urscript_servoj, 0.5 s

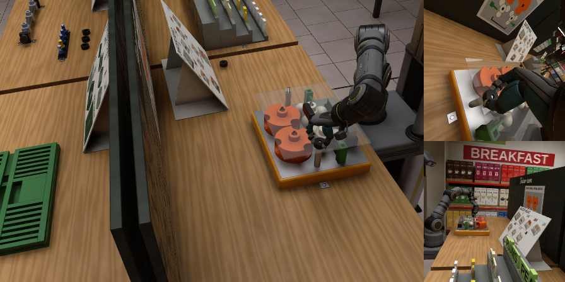R joints -47 29 18 65 -41 106 117, 373 309 141, 0 0 -100, 52 -85 0, 22, tips 11 21 104, 17 54 105, 4 57 106. Torso joints 394. Base. Camera 756 1114 949, -9 -74 -67, -98 19 -8
servoj([-0.8117, 0.4983, 0.3085, 1.1376, -0.7154, 1.8496, 2.0416])
rq_move(185)
set_thumb([0.011, 0.021, 0.104])
set_index([0.017, 0.054, 0.105])
set_middle([0.004, 0.057, 0.106])
set_torso([0.394])
set_base([0.000, 0.000, 0.0000])

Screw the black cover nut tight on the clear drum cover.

servoj([-0.8152, 0.5023, 0.3083, 1.1292, -0.7119, 1.8575, 2.0470])
rq_move(170)
set_thumb([0.011, 0.018, 0.104])
set_index([0.017, 0.057, 0.106])
set_middle([0.004, 0.059, 0.106])
set_base([0.000, 0.000, 0.0002])
